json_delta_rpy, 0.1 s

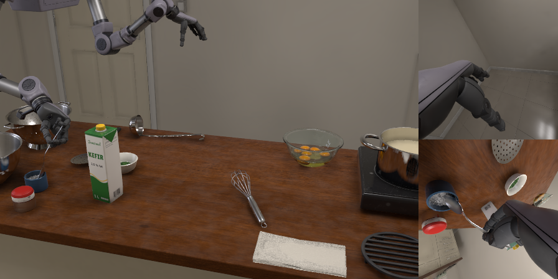R 426 -537 159, 52 -83 -19, 57 51 -64, 0, tips 15 41 123, 21 54 125, 5 53 123, -12 43 55, -28 40 50. L 515 310 315, 22 0 -98, -54 -83 -12, 96, tips 15 12 123, 26 -105 124, 5 -106 125, -16 -106 122, -40 -102 103. Base. Camera 1361 -1482 715, -36 84 -41, 92 39 -1

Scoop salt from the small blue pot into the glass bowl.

{"right": {"position": {"x": 1.3, "y": -0.1, "z": -9.1}, "rotation": {"roll": -0.5, "pitch": 1.2, "yaw": 0.0}}}
